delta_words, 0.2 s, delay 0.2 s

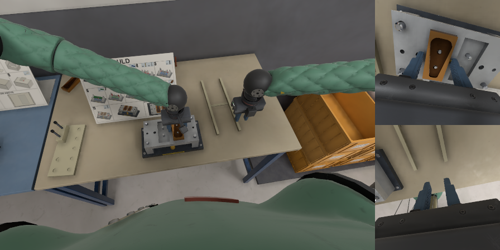R 224 652 409, 0 100 1, 99 0 15, 28. L -46 699 386, 0 100 0, -99 0 -15, 56. Base. Head -9 60. Camera 1655, 0 87 50, 100 0 0

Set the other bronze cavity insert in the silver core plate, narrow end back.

R right 0 L left 10 up 28 ccw 2 B500500500 E500500
